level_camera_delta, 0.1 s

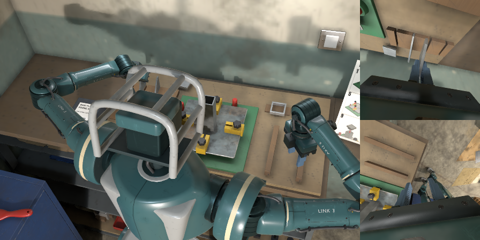R 265 1058 735, 0 100 0, 30 0 -96, 44. L -259 1137 1211, 16 85 51, -95 0 30, 6. Base. Camera 1280, -7 76 65, 100 9 0

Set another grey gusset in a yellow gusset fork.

R500500500500500500500 L535493459500500500494 B500500500
